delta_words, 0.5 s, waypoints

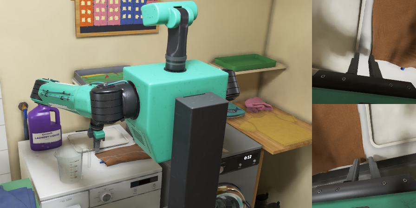R -63 955 1820, -7 99 11, -48 -12 87, 24. L -266 957 1716, -6 99 12, 47 14 -87, 24. Base. Camera 991, 2 38 93, 100 -5 0

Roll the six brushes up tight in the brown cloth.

R left 1 up 25 near 13 tipleft 1 open 22 L right 12 up 25 near 7 tipaway 0 open 22
